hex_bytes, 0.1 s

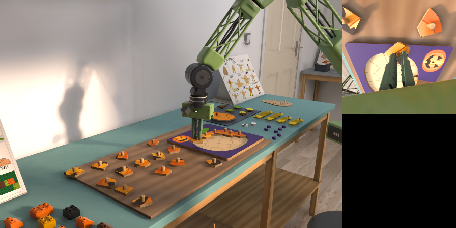R 100 437 1182, 0 100 -1, -92 0 40, 10. Base. Camera 497, 0 28 96, 100 0 0

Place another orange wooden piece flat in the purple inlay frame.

6E97D77FD7F87E88EEEBA800800800
